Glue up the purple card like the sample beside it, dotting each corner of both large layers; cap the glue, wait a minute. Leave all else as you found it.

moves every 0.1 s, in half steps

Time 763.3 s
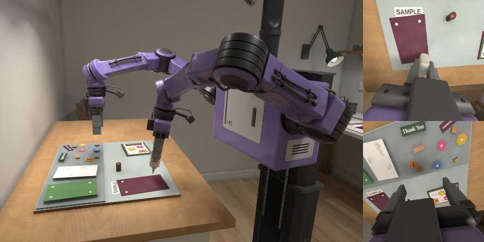C514 R422577501500600500480500598093e480511561 L483584459484599504494495600023e528504386

L515522507
hold
hold
L502498498
L502486496
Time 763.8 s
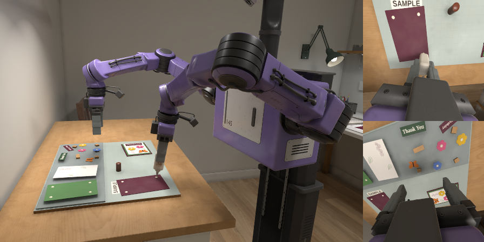C514 R422577501500600500480500598093e480511561 L484587460485599505494494600023e527504387

L505478490
L513478467e521492464
L523486440e531496441
L530494419e542498424
L531500415e546498426
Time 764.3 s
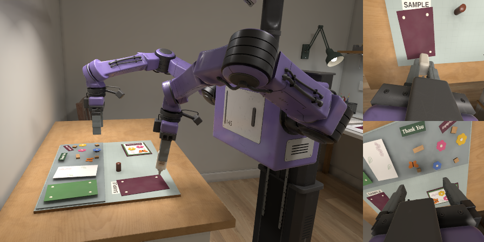C514 R422577501500600500480501598093e480511561 L487584452484599505494494600023e532503378

L525514438
L515522465
L505522488
hold
hold
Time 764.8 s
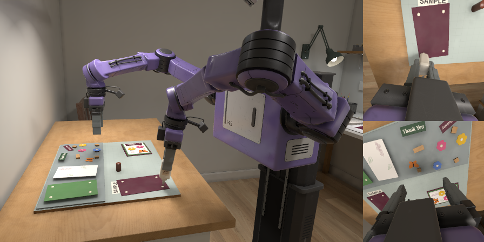C514 R422577501500600500480500598093e480511561 L491587444485599505494494600023e536503372

hold
L502498500
hold
hold
hold
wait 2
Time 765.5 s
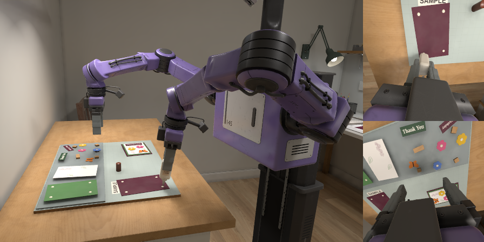C514 R422577501500600500480500598093e480511561 L491587444485599505494494600023e536503372

L500484500
L500470496
L496450480e525486482
R502500498 L493440458e535490467
R499500486 L484444427e548498448
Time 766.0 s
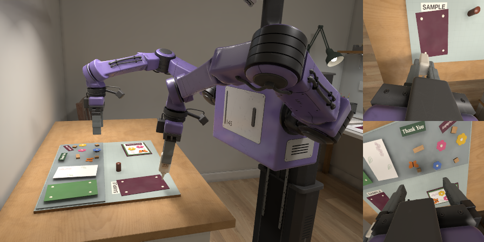C514 R422577501500600500480501598093e480511561 L490579440484599505494494600023e539501369

R497500466 L478454401e555508439
R495500436 L475466384e559516435
R492500406 L474470378e559520439
R491498384 L474470376e558520445
R490500376 L474472376e554522451
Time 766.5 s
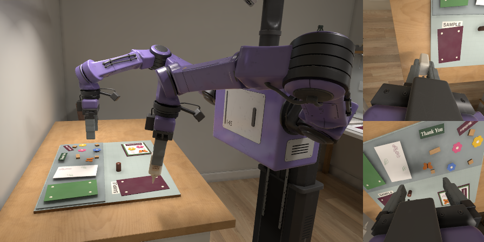C514 R421577485500600500480500598093e475508550 L485571416484599505494494600023e552504356

R490508376 L474472376e549522460
R491522386 L474472378e545520466
R493548412 L474470382e538518473
R495568442 L475472390
R498570472 L479478411
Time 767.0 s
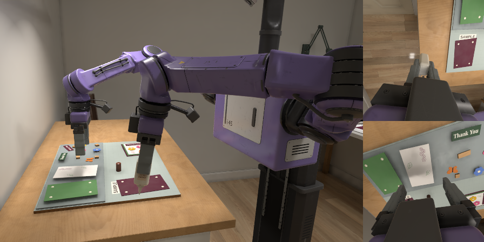C514 R419583466501600500480500598093e469510530 L480566393485599505494494600023e561509349

R497556490 L485484439
R500532498 L493490466
R500514502
hold
hold
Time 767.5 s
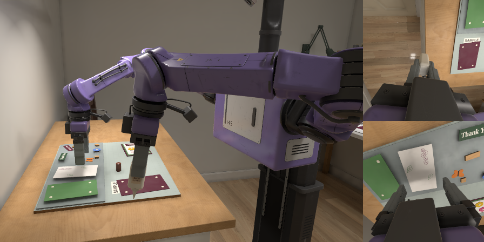C514 R419590464500600500480500598093e468512529 L478564384485599505494494600023e563509348

R500500500
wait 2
R502514496
R502528494
R501544492502498500500e491526491
R502548494e491526491
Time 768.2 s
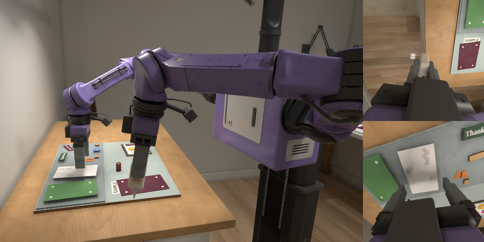C514 R419594464500600500480500598093e467514527 L478564385485599505494494600023e563509348

R502548496
R500540498
R500526500
hold
hold
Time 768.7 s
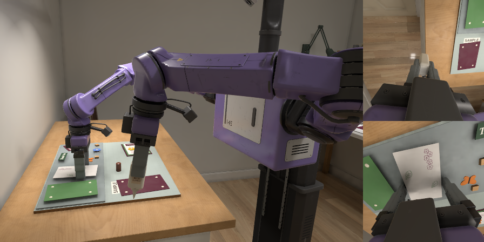C514 R419602463500600500479500598093e466518526 L478564385485599505494494600023e563509348

hold
R500498500500500500497
hold
R500498500500500500497
hold
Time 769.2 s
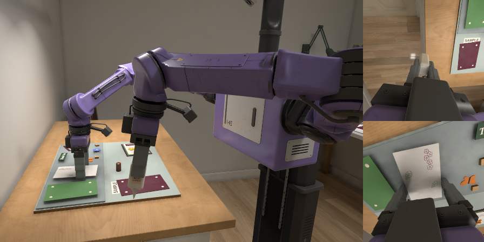C514 R419602463500600500479500598086e466518526 L478564385485599505494494600023e563509348

R500500500500500500497
hold
R500498500
R502486500
R502474494
R506466471500496500500
R507468441500494500500
